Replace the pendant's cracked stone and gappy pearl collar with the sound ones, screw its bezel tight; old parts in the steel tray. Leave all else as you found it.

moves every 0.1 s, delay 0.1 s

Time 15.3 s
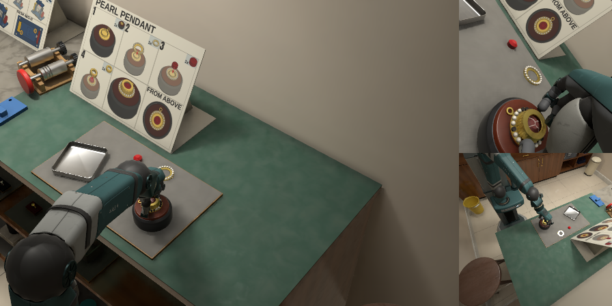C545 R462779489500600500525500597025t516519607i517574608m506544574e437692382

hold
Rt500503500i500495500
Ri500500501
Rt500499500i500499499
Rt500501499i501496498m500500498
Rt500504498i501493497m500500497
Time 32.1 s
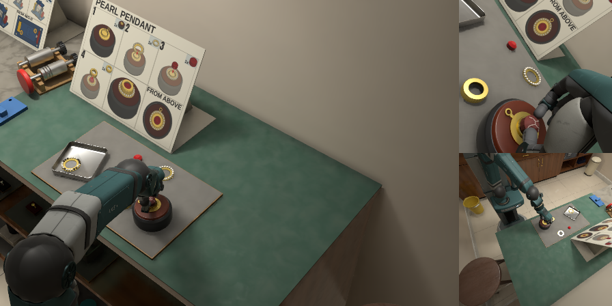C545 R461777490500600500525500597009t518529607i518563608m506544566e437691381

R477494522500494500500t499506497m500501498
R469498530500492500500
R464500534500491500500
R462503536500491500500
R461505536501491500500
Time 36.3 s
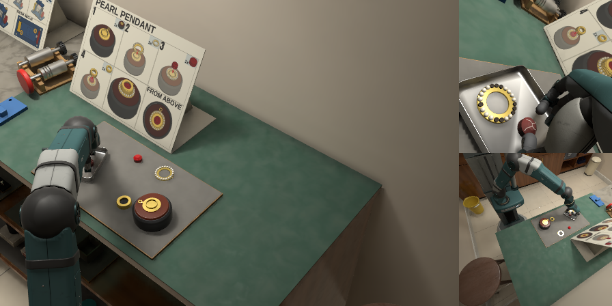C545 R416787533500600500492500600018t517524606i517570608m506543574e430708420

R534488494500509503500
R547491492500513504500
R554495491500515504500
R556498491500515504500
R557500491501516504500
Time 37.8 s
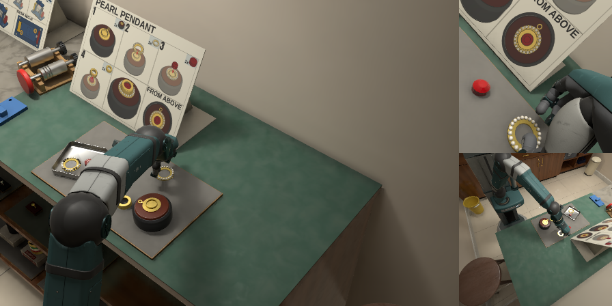C545 R464786526488599505539500592018t517524606i517570608m506543574e444704414

R500501500t499495500i499506499
R500503501t498489505i498511504
R500504501
R500504500
R500503500
R500503500
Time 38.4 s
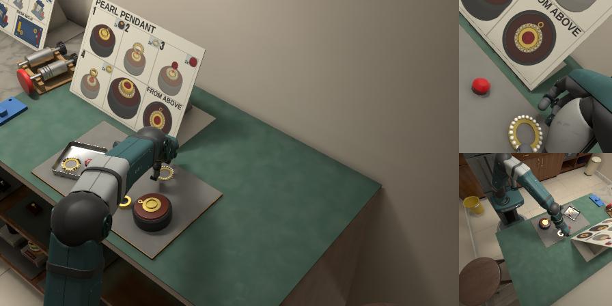C545 R464787526488599505539500592034t515513611i515581612m506543574e444705415

R500504500
R500505500
R500508500
R500511500
R500511500
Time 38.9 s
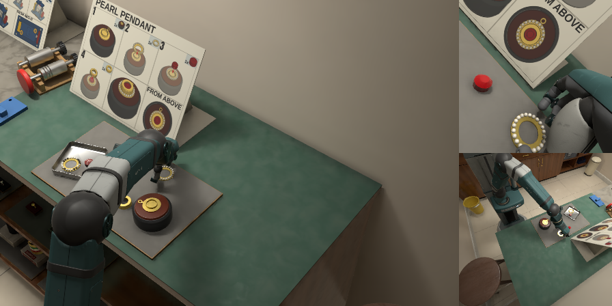C545 R464790526488599505539500592035t515512611i515581612m506543574e445705416

R500508500
R500504500
hold
hold
Rt501505496i501495495
hold
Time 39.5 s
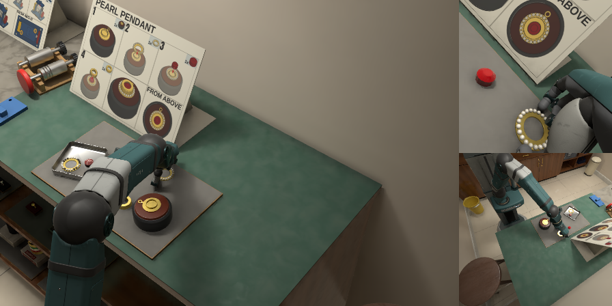C545 R464792526488599505539500592035t515513610i515581612m506543574e445706416

Ri501496497
Rt500501500i500499500
Rt500506500i501493499m500500498
Rt501512498i502487497m500500497
Rt501514497i502486496m500500497
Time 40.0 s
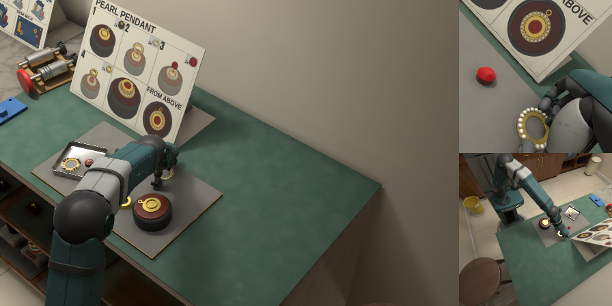C545 R464793526488599505539500592028t516517608i516577608m506544572e445706416

Rt501517495i502484494m500500497
Rm500500497
Rm500500497
Rm500500497
R500498500
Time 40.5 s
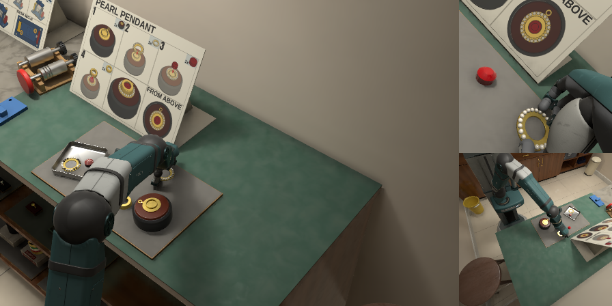C545 R464793526488599505539500592028t516517608i516577608m506544567e445706416

R500495500m500500497
R500490497
R499485492
R498480483m500501498
R496476471
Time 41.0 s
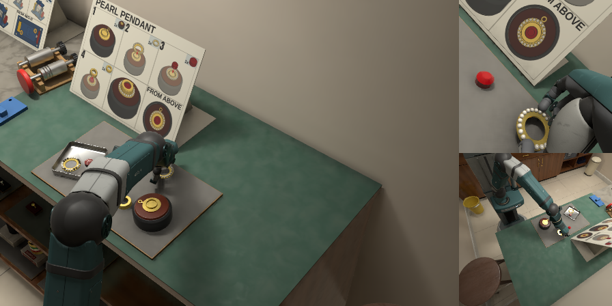C545 R464787523488599505539500592028t516517608i516577608m506544564e444703412

R495474460500501500500
R494474453
R494478452499501500500
R494483451499501500500
R495490456499502500500
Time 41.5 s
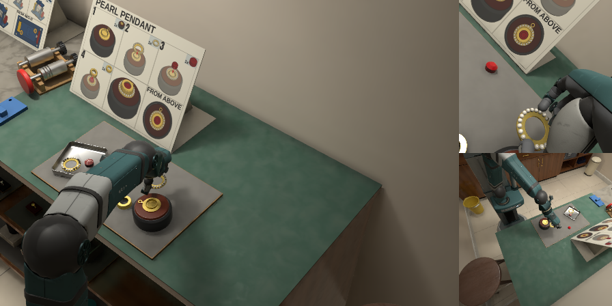C545 R461776500488599506541499591028t516517608i516577608m506545563e439693389

R495498465
R497506478
R499510490
R500509497
hold
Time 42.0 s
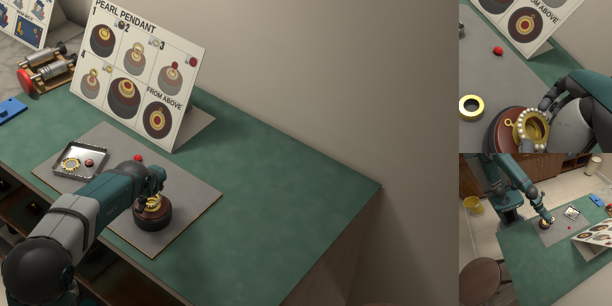C545 R460778490488599506542500591028t516517608i516577608m506545563e437691380

hold
hold
R500503500
R500505500
R500505499
R500503499
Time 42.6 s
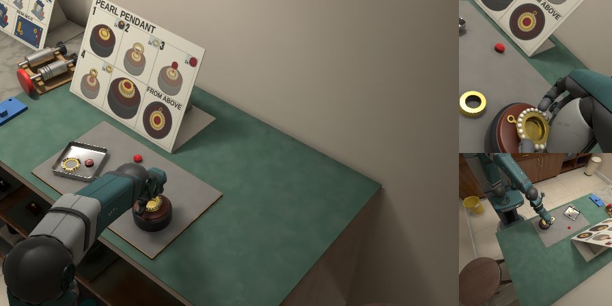C545 R460779490488599506542500591028t516517608i516577608m506545563e437691381

R500502499
R501502501
R500502501
R499502501
R499502499
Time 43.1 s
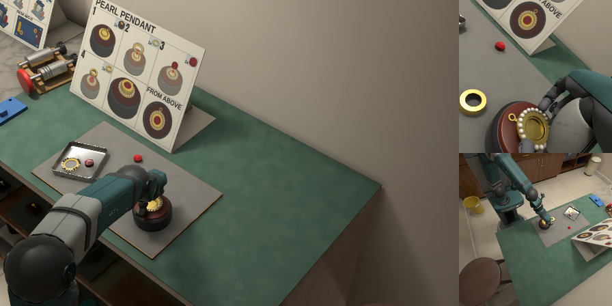C545 R460780490488599505542500591028t516518608i516576608m506545563e437691382

R500501498
R500501499
R500502500
hold
hold
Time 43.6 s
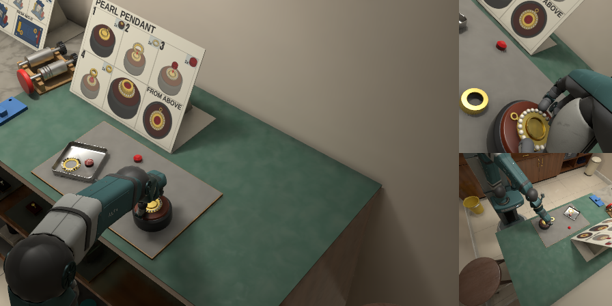C545 R460781489488599506542500591028t517518608i516577608m506545563e437691382

Rt500508498i502492498
Rt500500501i500499500
Rt500498501i500502500
Rt499496503i498505503
hold
Rt499497502i499502502
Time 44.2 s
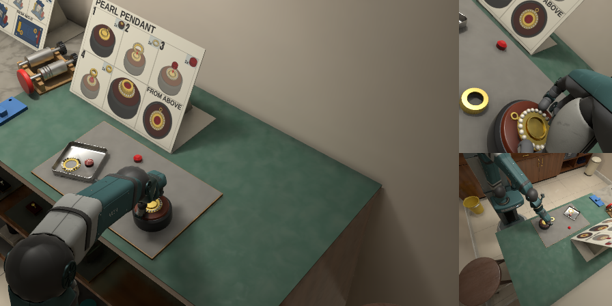C545 R460781489488599505542500591032t516515610i515580610m506545563e437692382

Rt500499500m500499504
Rm500499505
R500497500
R500492500i500499499m500500504
R500488503500500500500t499500499m500500505
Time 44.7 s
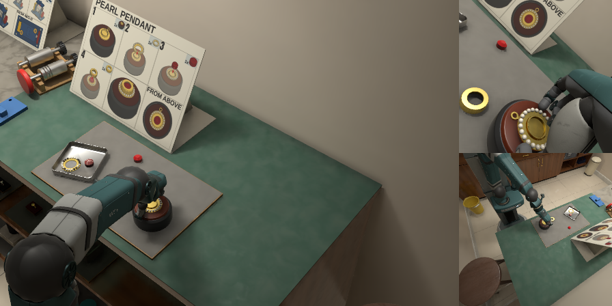C545 R460781489488599505542500591034t516513610i515581611m506544568e437691381

R498487508500498500500m500500505
R495489521499496499500
R491494535499492497500m500500502
R488499547499490496500
R486504553499489496500
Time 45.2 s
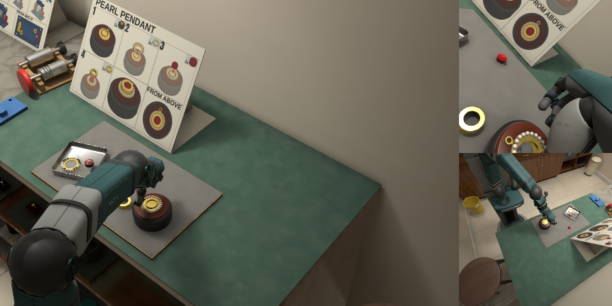C545 R457776500490599503534500594033t515514609i515580610m506543574e439694391

R485507555499489496500
R485510556500490496500
R484512554500490496500
R485513551500491496500
R488514542500493497500
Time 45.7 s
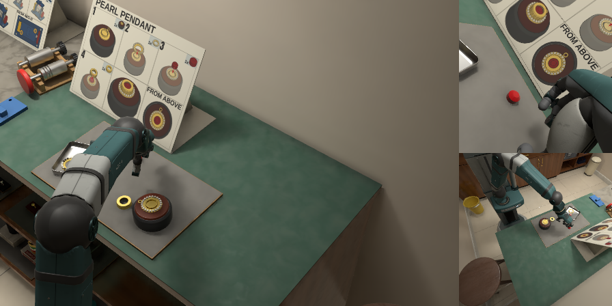C545 R450780527497600499516501599033t515514609i515580610m506543574e440705416

R492513530501495498500
R495509517
hold
R499501501501499500500
hold
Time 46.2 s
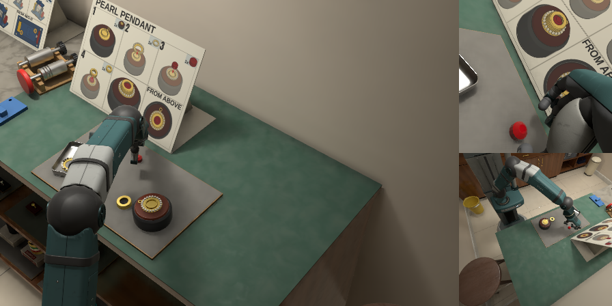C545 R447785538500600500510500599033t515514609i515580610m506543574e439711424

hold
R500505500500500500500t501505497i501495497
R500511500
R500513500
R500511500t501504500i500498500
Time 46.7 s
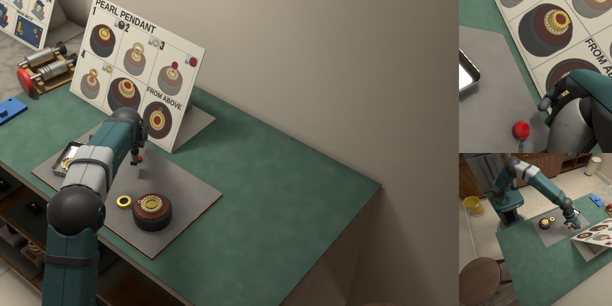C545 R447788538500600500510500600027t516518607i516576608m506543574e439711424

R500509499t501504499i501496499
R500508500t501503500i501497500
R500506500t500502499i500496499
R500504500t500507498i501492497m500500497
Rt500499500i500499500m499500500
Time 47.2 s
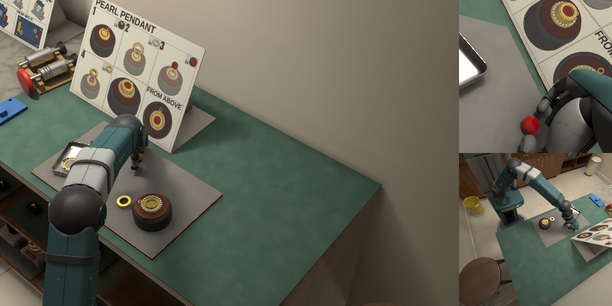C545 R447792538500600500510500600020t517522606i517571607m506543574e439712425

Rt500499501i499503502m500500501
Ri499504502
hold
Rt501504500i501495500
Rt501505500
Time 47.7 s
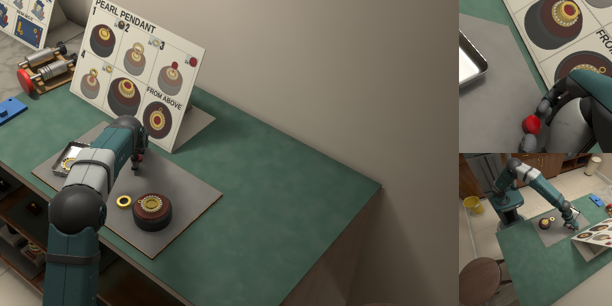C545 R447792538500600500510500600018t517523606i517570608m506543574e439712425

Ri501495500
Ri500495500
Ri500495500
Rt500502500i500495500
Rt500503500i500495500
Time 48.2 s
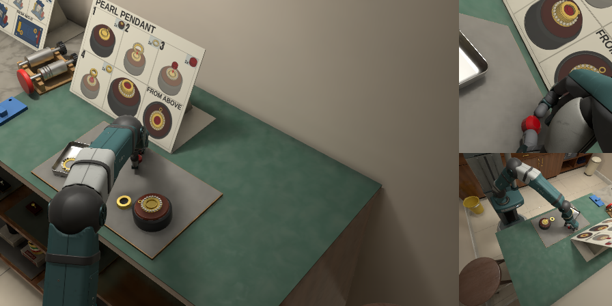C545 R447792538500600500510500600010t517528607i518562608m506543574e439712425

Rt500500499i500499499
Rt500502498i501497498m500500498
Rm500500497
Rt501504499i501496499m500500497
Rt500504499i500495498m500500497
Rt500505498i500494497m500500497
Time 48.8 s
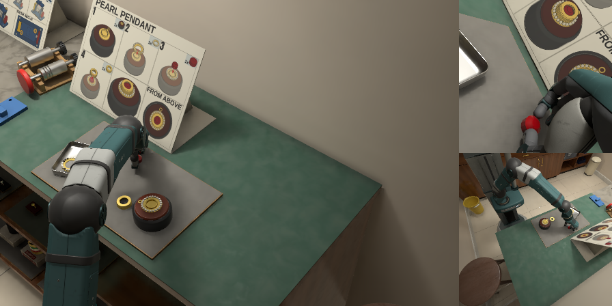C545 R447792538500600500510500600009t518529607i518562608m507543571e439712425

Ri501493497m500500497
hold
Rt500506497i501492496m500500497
R501498500
R501494499i502491496m500500497
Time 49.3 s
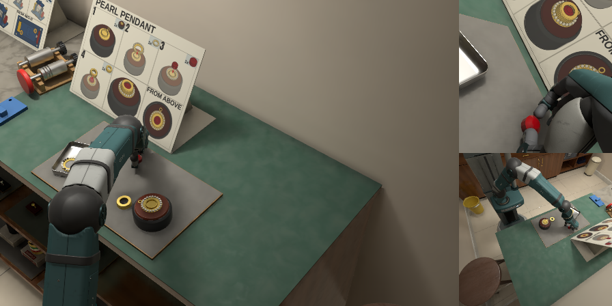C545 R447792538500600500510500600009t518529607i518563608m507544566e439712425

R502487495
R503482488500501500500
R507478475500502500500m500501498
R511478463500503500500
R513478455500503500500
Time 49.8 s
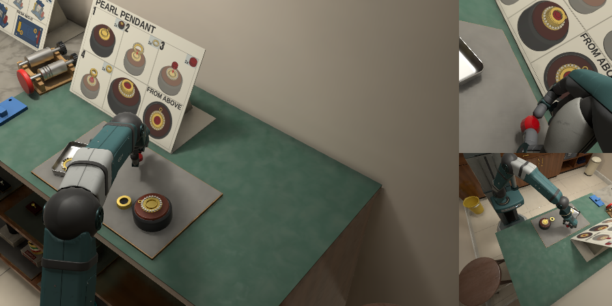C545 R450783529500600500512500599009t518529607i518562608m507544563e440705415

R513481452500504500500
R514484450499504500500
R515485449499505500500
R516488449499505500500
R515492450499505500500
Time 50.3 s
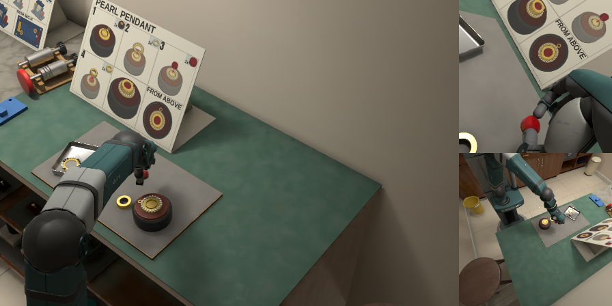C545 R457775503500600501520499598009t518529607i518562608m507545563e439694392

R513498457499505500500
R510503467499504500500
R507507481
R504508492
R502506498
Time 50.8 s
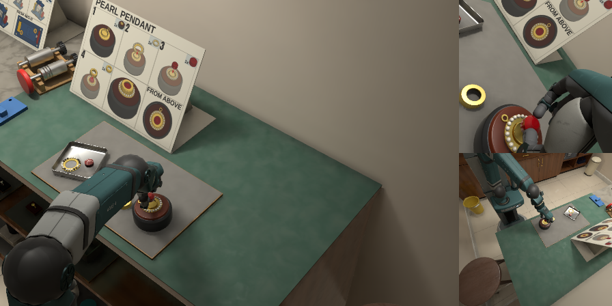C545 R461776489500600501525499597009t518529607i518562608m507545563e437691381

hold
R501500500
hold
hold
hold
R500503500
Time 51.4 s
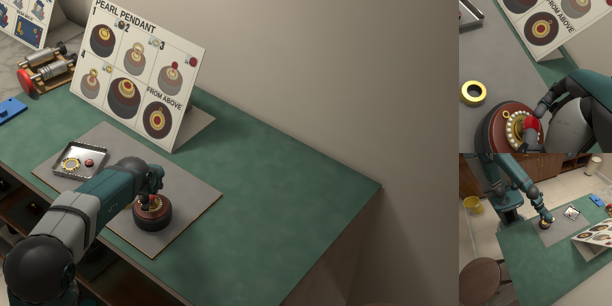C545 R461777489500600500525500597009t518529607i518562608m507545563e437691381

R501506499
R500506499
R500503499
R501502500
R502502501
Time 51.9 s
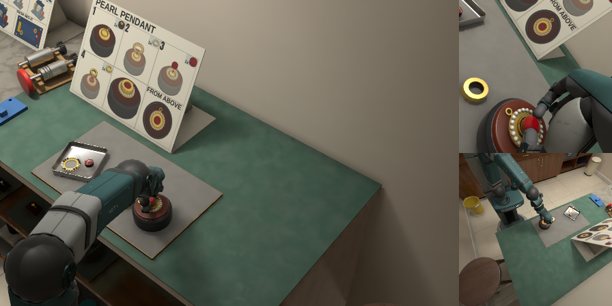C545 R462779489500600500525500597009t518529607i518562608m507545563e437691382

R500502501
R499502500
R499503500
R500502500
R500501499
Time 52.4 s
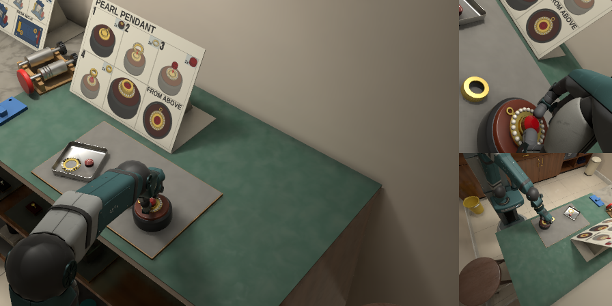C545 R461780489500600500525500597009t518529607i518562608m507545563e437692382

hold
hold
hold
Rt500503498i500496498
Rt500500501i500499500
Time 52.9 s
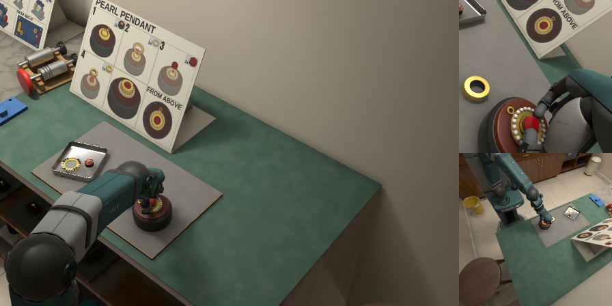C545 R461780489500600500525500597009t518529607i518563608m507545563e437692382

Rt500498500i500502500
Rt500495502i500504500
Rt500496500
Rt500499499i500503500m500500502
hold
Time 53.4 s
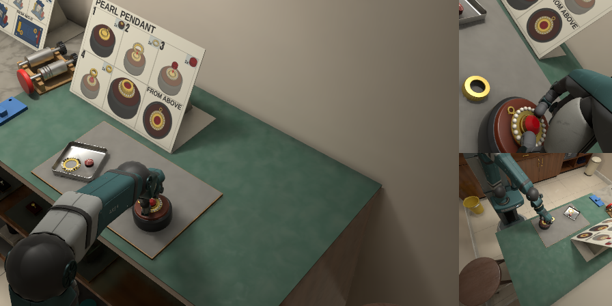C545 R461780489500600500525500597015t518526607i518567608m507545563e437692382

Rm500499505
Ri499500500m500500506
Rm500500506
R501498500m500500505
R500493500m500499504
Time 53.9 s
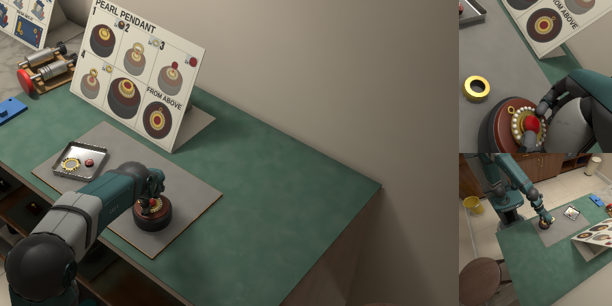C545 R462780489500600500525500597014t518526607i517567608m507544571e437692382

R498490501
R494490503500499500500i500500499
R486495508500496500500
R475501515500494500500
R466509519500492500500
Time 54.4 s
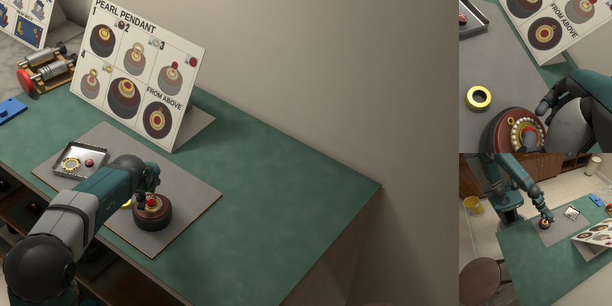C545 R456777492500600500520500598014t518526607i517567607m507543574e437692383

R462516521500491500500
R467519517500492500500
R477517512500495500500
R487512506
R494506502
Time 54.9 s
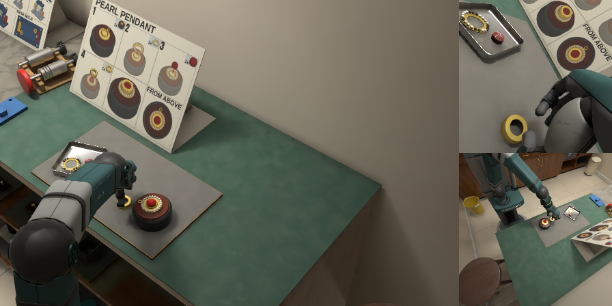C545 R443785499500600500509500600014t518526607i517567607m507543574e436693391

hold
hold
hold
R500501500500500500500t498489502i498512501
R500503500
R500504500t498491500i499509500
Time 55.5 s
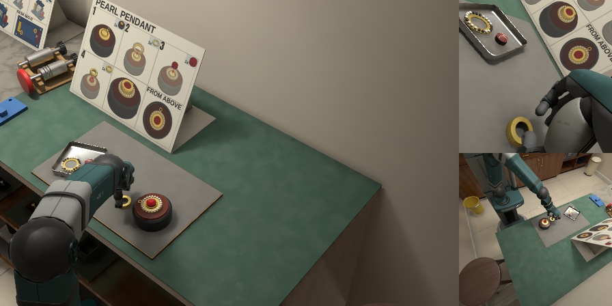C545 R442785499500600500509500600023t517521608i516574608m507543574e436694392

R500504500
R500504500t500499499
R500504500
R500503500
R500504500
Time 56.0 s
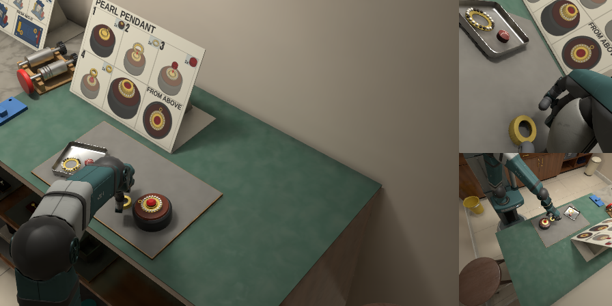C545 R442787499500600500509500600031t516515607i516579608m507543574e436694393

R500508500
R500512500
R500511500
R500507499
R500503500
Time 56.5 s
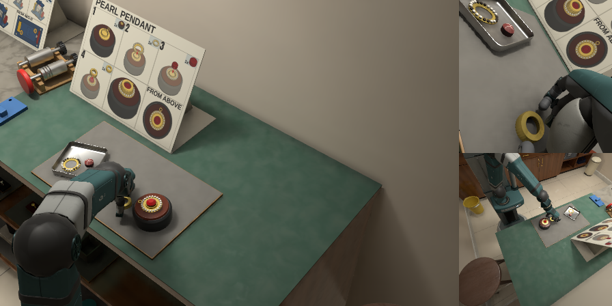C545 R442792499500600500509500600031t516515607i516579608m507543574e436695395

R500501500
hold
hold
Rt501505499i501495500
hold
hold
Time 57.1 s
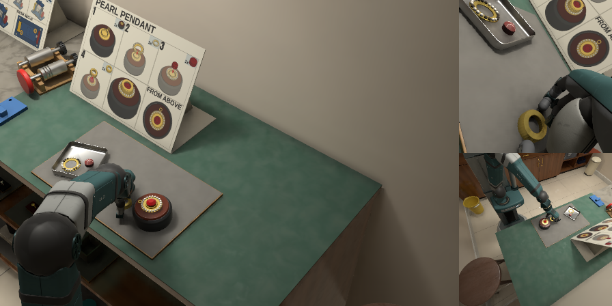C545 R442792499500600500509500600026t516518607i517575608m507543574e436695395

Rt500504500i500495500
Rt500503500i500495500
Ri500495500
Rt501502500i501495500
Rt500499500i500498499
Rt500502499i501496498m500500498
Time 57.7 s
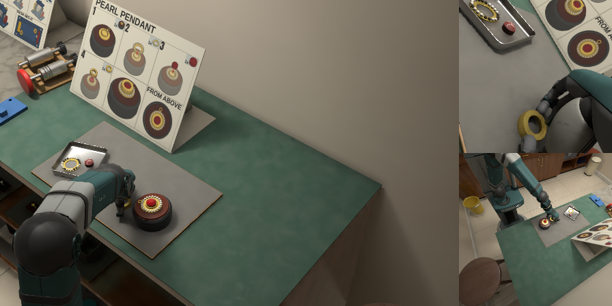C545 R442792499500600500509500600019t517522607i517569608m507543574e436695395

Rt500505498i501494497m500500497
Rt500506498m500500497
Rt500507498i501492498m500500497
Rm500500497
Rm500500497
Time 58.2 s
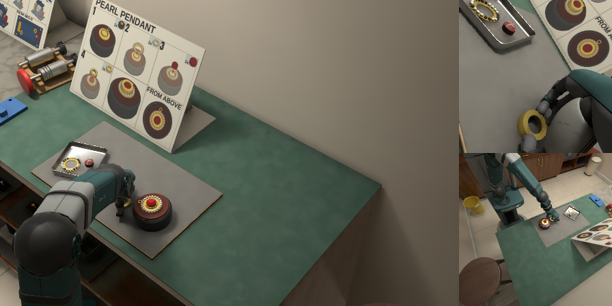C545 R442792499500600500509500600018t517523607i517569608m507543570e436695395

Rm500500497
R500499500
R500495500m500500497
R501489500
R501482499
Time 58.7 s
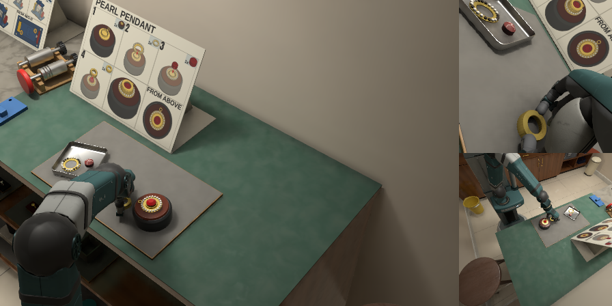C545 R442791499500600500509500600018t517523607i517569608m507543565e436694394

R506473496500501500500m500501498
R513465493500503500500
R523465487500506500500
R533471482500508500500
R536481480500509500500
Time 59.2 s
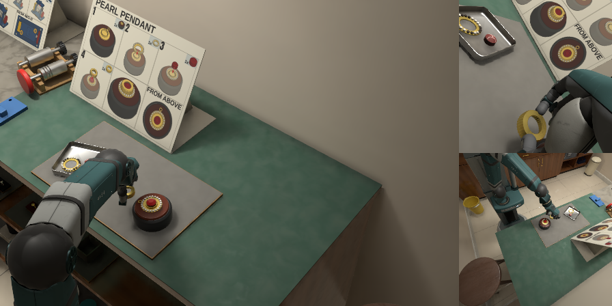C545 R449776496500600500515500599019t517523607i517569608m507544563e436692384

R533493482500508500500
R524502487500505500500
R514507493500503499500
R507506497
R503504499
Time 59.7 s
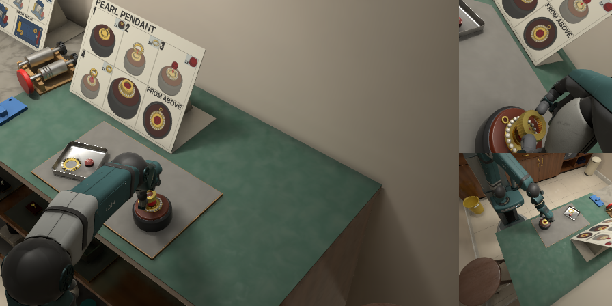C545 R461775489500600501525499597019t517523607i517569608m507544563e437691380

R501501499499500500500
hold
hold
hold
R501504500
R501508501
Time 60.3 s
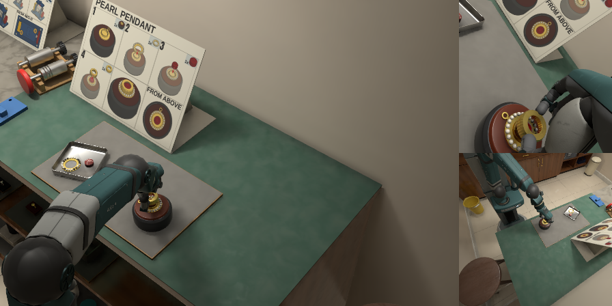C545 R461775489500600500525500597019t517523607i517569608m507544563e437691380

R500510501
R500508500
R500505499
R500503499
R501502500
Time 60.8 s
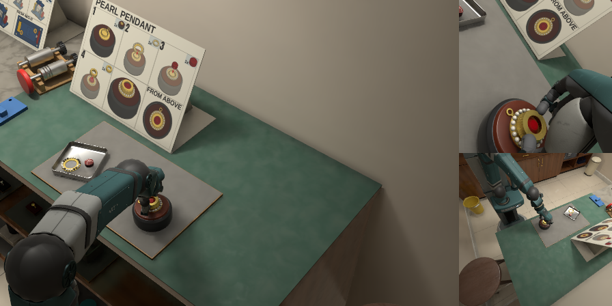C545 R461779489500600500525500597019t517523607i517569609m507544563e437692382

R501502500
R500502501
R499503501
R499503500
R500503499
